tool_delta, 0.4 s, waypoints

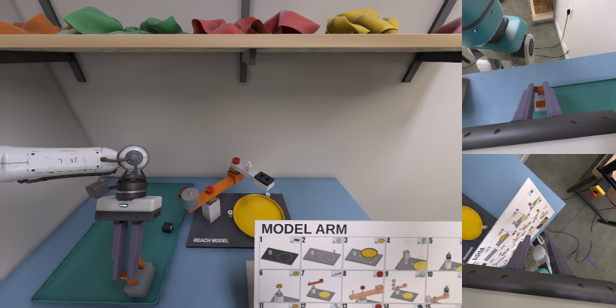R 368 207 65, 0 100 -1, 52 -1 -86, 40. L -240 414 154, -2 79 -62, -100 -1 2, 21. Base. Camera 530, 0 54 84, 100 0 0

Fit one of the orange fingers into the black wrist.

R500500500 L546497438493500510479
